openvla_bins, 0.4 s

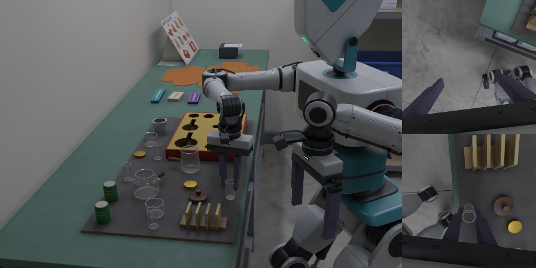R 89 155 1428, 3 91 41, -93 -12 34, 29. L 251 184 1057, 3 91 41, -31 -38 87, 128. Base. Camera 802, -3 -91 -41

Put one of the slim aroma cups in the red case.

119 82 167 128 128 128 49 128 128 128 128 128 128 255 128 128 128
